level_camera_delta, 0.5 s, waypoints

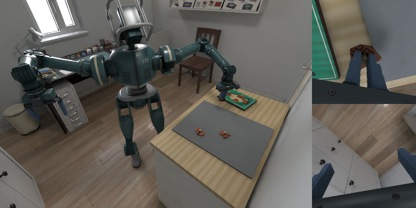R -504 445 524, 0 100 0, 97 0 25, 110. L 438 656 886, 0 100 0, -96 0 -27, 11. Base. Camera 732, -3 61 79, 100 5 0

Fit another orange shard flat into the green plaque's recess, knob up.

R500500500 L602504568500430500489 B500500500
